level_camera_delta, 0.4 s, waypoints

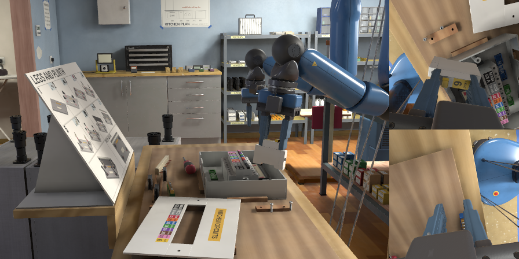R 210 298 1539, 0 100 0, 100 0 -3, 29. L 187 252 1041, -14 99 -4, -85 -10 52, 41. Base. Camera 414, 0 20 98, 100 1 0

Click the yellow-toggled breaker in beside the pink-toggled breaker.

L456490635513465503490 B500500500
